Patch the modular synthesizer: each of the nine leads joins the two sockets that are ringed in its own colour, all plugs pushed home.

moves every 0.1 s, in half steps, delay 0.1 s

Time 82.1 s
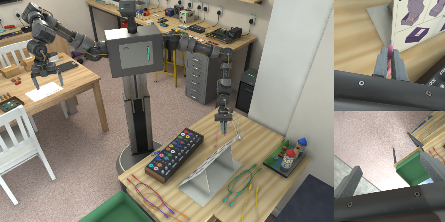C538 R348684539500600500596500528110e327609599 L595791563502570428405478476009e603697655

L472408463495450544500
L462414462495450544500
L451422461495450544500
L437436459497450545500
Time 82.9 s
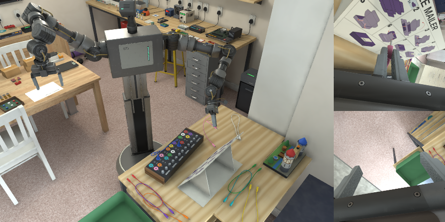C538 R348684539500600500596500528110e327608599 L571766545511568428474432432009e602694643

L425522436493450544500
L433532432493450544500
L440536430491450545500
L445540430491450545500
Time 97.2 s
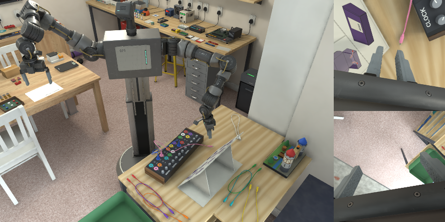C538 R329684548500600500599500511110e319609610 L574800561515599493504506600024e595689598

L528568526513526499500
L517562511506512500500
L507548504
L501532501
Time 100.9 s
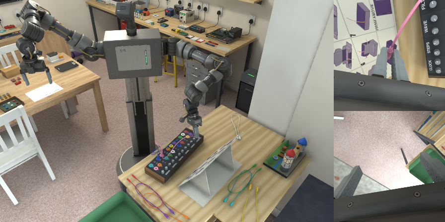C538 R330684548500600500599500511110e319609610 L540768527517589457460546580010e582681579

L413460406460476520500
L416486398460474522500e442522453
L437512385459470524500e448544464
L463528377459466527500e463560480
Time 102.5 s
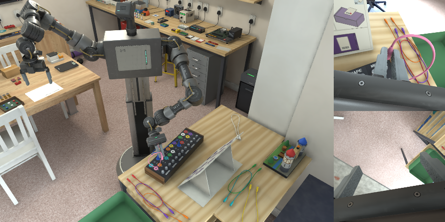C538 R330684547500600500599500511110e319609610 L490788504533550420407501462010e538725568

L457574517
L477566508
L493552504501502501500
L497536503
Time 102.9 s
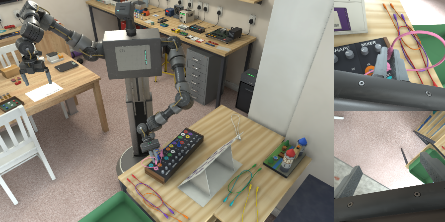C538 R329684547500600500599500511110e319609610 L484802507534550420408500461010e527731569

L499520501
hold
hold
hold
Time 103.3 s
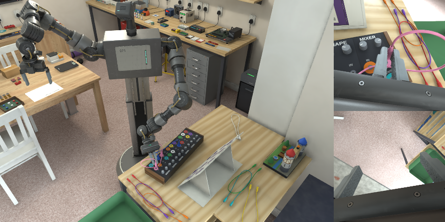C538 R329684547500600500599500511110e319609610 L483804507533550420408500461010e526732569

hold
L501504501494500497500
L500508503489500494500
L500510503490500496500
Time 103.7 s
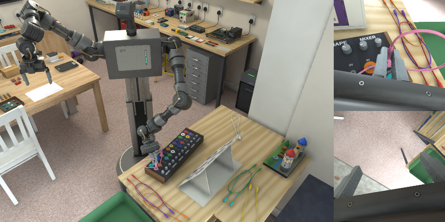C538 R330684547500600500599500511110e319609610 L484805507534546418408500462010e524732569

L499510501
L501512501
L501512501
L501510501
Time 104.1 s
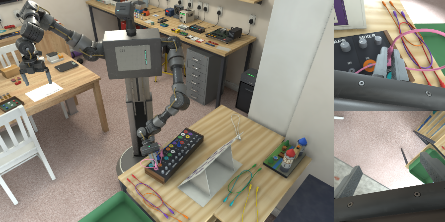C538 R329684547500600500599500511110e319609610 L484807507535544417408500461010e522732569

L500508500
hold
hold
hold
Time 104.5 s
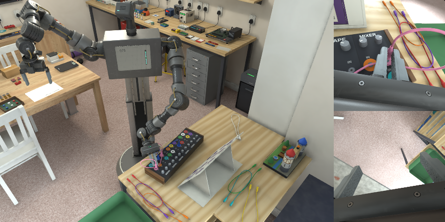C538 R329684548500600500599500511110e319609610 L484808507535544417408500461010e521733569

L500512500
L500520500
L500522500
L501522501
L501526501
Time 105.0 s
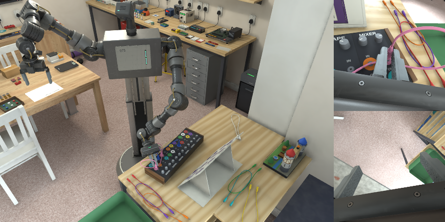C538 R329684548500600500599500511110e319609610 L483809507535543417408500461010e519734570

L500528500
hold
hold
L500506500
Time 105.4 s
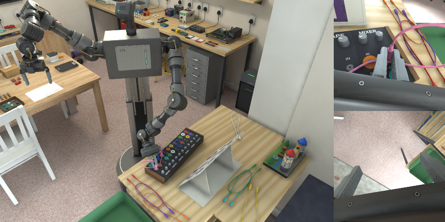C538 R329684548500600500599500511110e319609610 L484811507535542417408500461010e518735570

L500498500
L500496500
hold
hold
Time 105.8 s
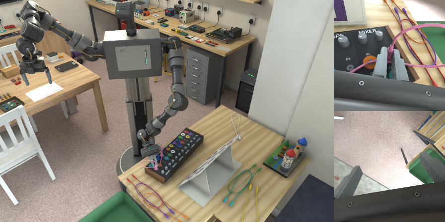C538 R330684547500600500599500511110e319609610 L484811507535545418408500461010e520734570

hold
hold
L499496501500500500515
hold
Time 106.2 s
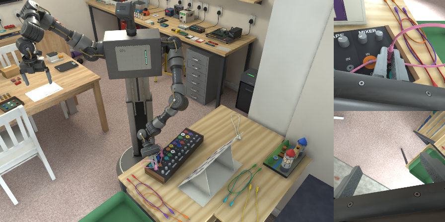C538 R329684547500600500599500511110e319609610 L484811507535545418408500461010e520734570

hold
hold
hold
hold
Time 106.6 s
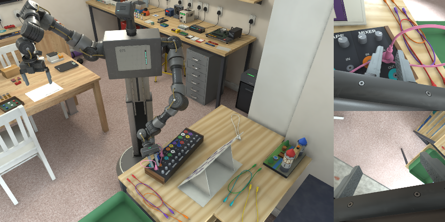C538 R329684548500600500599500511110e319609610 L483810507535545418408500461025e520734570

hold
hold
L497494511
L493488524
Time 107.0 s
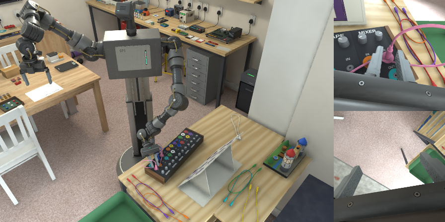C538 R329684547500600500599500511110e319609610 L483810508535545418408500461025e520734570

L484480538
L480474548
L478468555
L478464555
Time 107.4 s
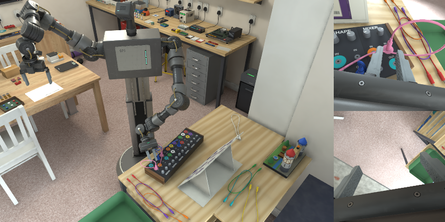C538 R329684547500600500599500511110e319609610 L479805517534545418408500462025e522733569

L478454549
L483446539
L491440523
L497440508
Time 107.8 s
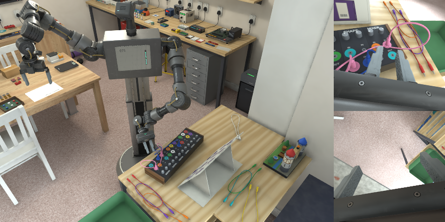C538 R329684547500600500599500511110e319609610 L476794526534545418408500462025e524730568

L500454500e510480487
L500470500e504484490
L500484500e501492496
hold
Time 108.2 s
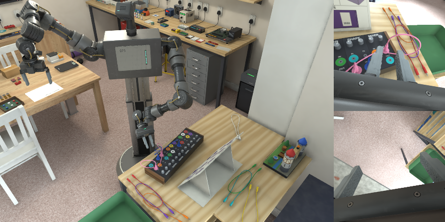C538 R329684547500600500599500511110e319608610 L476787526534545418408500462025e526727566

hold
hold
B500500501
B500500509
B500500525
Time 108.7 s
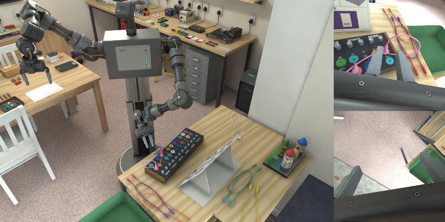C538 R331684546500600500599500513110e320609609 L478786526536545418408500460025e527727566

L504500501 B500500542
R507498496 B500500555
L507502499 B500500563
B500500565
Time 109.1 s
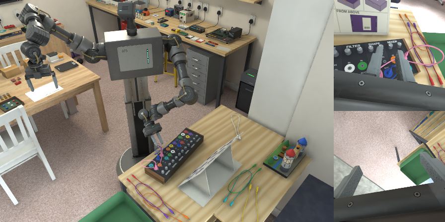C538 R352684527500600500595500530110e329608589 L500787534549545426417500445025e540727580

B500500562
R497500503 B500500555
B499500541
B499500525
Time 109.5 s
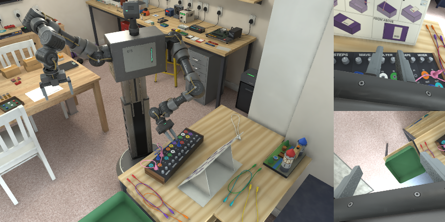C538 R372684514500600500590500544110e341608571 L517787543560545434426500433025e551727596

R496500501 L497498500
R494500503 L496498499
hold
hold
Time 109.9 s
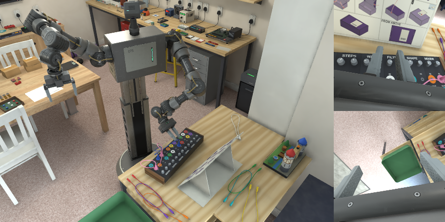C538 R373684514500600500590500544110e342608569 L517787543560545434426500432025e551727598

hold
hold
L516500504
L531500509
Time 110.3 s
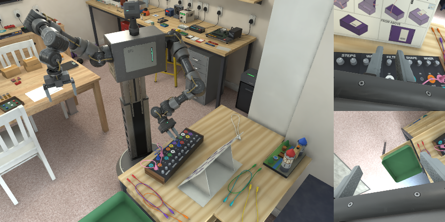C538 R373684514500600500590500544110e342608570 L518787544560545434426500433025e552727598

L552500510503502503500
L571502506507506504500
L596504495511510506500
L609504485514514509500
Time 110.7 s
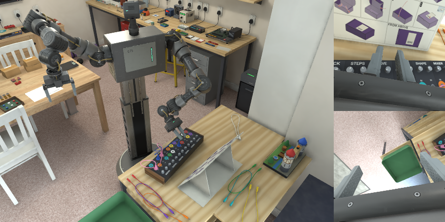C538 R372684514500600500590500544110e342608570 L533787544557549434424501435025e565722604

L618504482515518510500
L620504488514520511500
L620502499513520510500e587470594
L622500509511520509500
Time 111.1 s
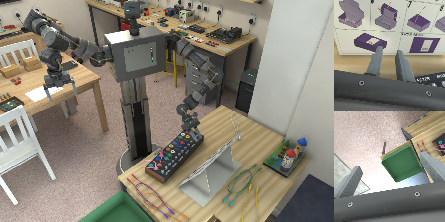C538 R373684514500600500590500544110e342609570 L558788542544560433416502446025e585716622

L623502519508522509500
L621502529507522507500
L614502539506522506500
L613500546504524504500
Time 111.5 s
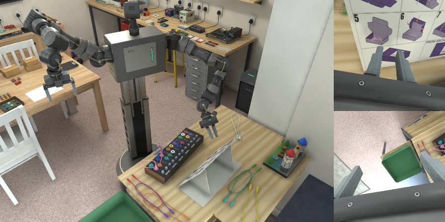C538 R373684514500600500590500544110e342609570 L586788549529566431407500462025e598705639

L609500556503524503500
L604500563503524503500
L599502571503524503500e521466572
L594504576504524501500
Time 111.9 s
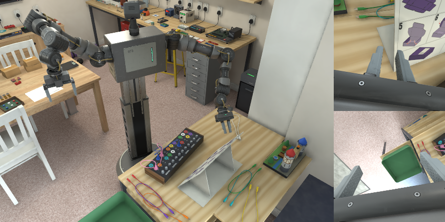C538 R373684514500600500590500544110e342609570 L608789563515568428402499479025e604698656

L589512584503524500500
L581522588503524500500
L571542592503524500500
L560558587503522500500
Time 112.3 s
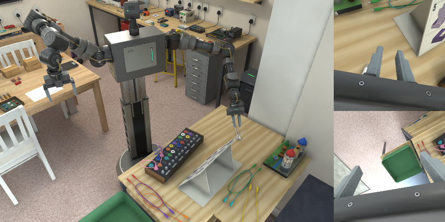C538 R373684514500600500590500544110e342609570 L623793579504569428400500494025e605697667

L543574570503518500500
L527578547503512500500
L515576527
L508564511500502500500
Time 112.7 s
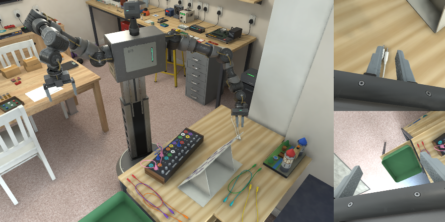C538 R373684514500600500590500544110e342609570 L630809590497571429400500503025e601708665

L503548503
L500534500
L500516500
L500506500
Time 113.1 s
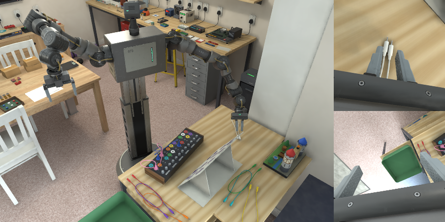C538 R373684514500600500590500544110e342609570 L630817591497571429400499504025e597717662

hold
hold
hold
L494510506500498500493
L489524508
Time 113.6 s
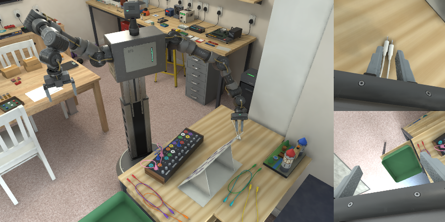C538 R373684514500600500590500544110e342609570 L630817591497571429400500503025e597718662

L484534510500498500500
L486534508
L490532504500498500500
L496528501
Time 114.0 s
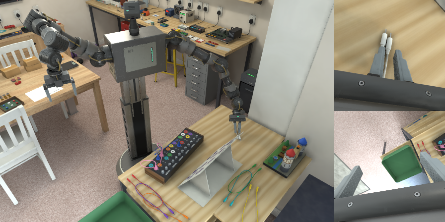C538 R373684514500600500590500544110e342609570 L627824593498571429400499502018e594724662

L500518492
L504508482
L504506476
L502506473
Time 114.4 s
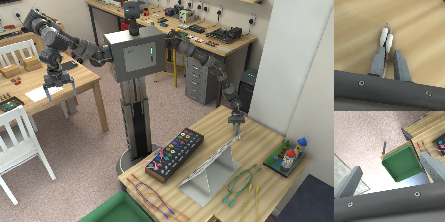C538 R372684515500600500590500544110e342609570 L628826591499571429400500501018e591728659

L502506473
L500508477500500500482
L499508484
hold
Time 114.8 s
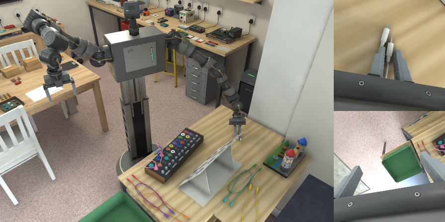C538 R372684514500600500590500544110e342609570 L629826587500570429400501501011e590729656

hold
hold
hold
L493492493
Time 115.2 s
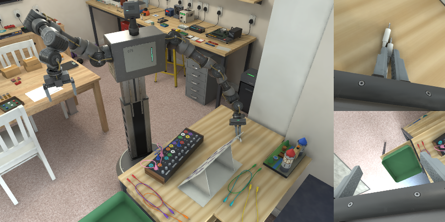C538 R372684515500600500590500544110e342609570 L629826587500570429400501501009e590729656

L493472493
L496444493
L493420499501496504500e552404527
L480396497501486513500
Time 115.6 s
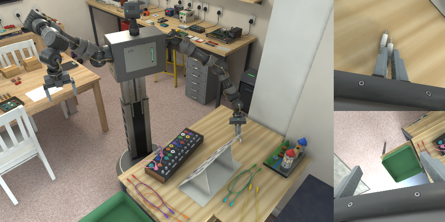C538 R373684514500600500590500544110e342608570 L628819585499571429400500501009e598715660

R499500501 L468386493501472524500
L452396486501460535500
L444416480500454542500
R500500500 L434438473498452544500
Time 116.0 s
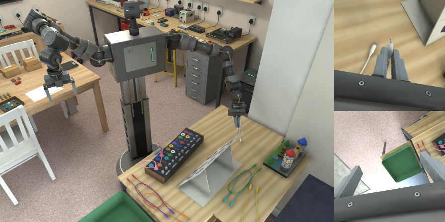C538 R373684514500600500590500544110e342608569 L619795583502571430406477474009e605697671

L428456470498450544500
L421474468498448544500
L417488467497448542500
L418496460497450542500e497516466
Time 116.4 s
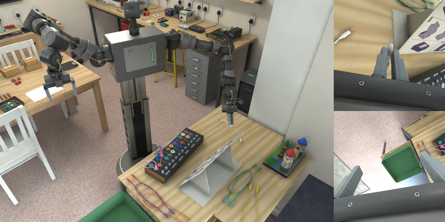C538 R373684514500600500590500544110e342608570 L603789576506571430433451444009e605697672

L425498453497450542500
L431500442497448542500
L437502436497448542500
L441500432494450542500
